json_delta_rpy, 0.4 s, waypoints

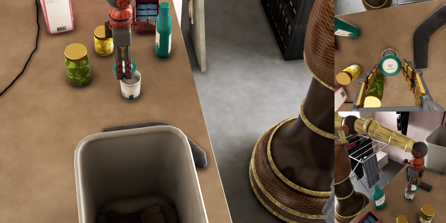R 531 699 1088, 0 -1 -100, -64 77 0, 73. Camera -212 1584 2343, 33 -51 -79, -82 -58 3

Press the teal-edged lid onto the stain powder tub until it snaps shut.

{"arm": {"position": {"x": -12.4, "y": -12.9, "z": -33.0}, "rotation": {"roll": 0.2, "pitch": -0.1, "yaw": 0.0}, "grip": 0.51}}
